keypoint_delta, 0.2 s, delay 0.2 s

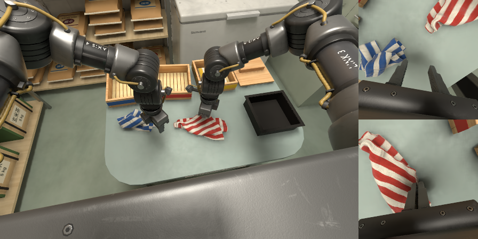R 114 644 389, 0 100 0, 29 0 96, 3. L -89 585 304, 0 100 0, 65 0 -76, 47. Camera 682, 0 87 49, 100 0 0

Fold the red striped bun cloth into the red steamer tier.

R505480487500500507502500497 L500500500
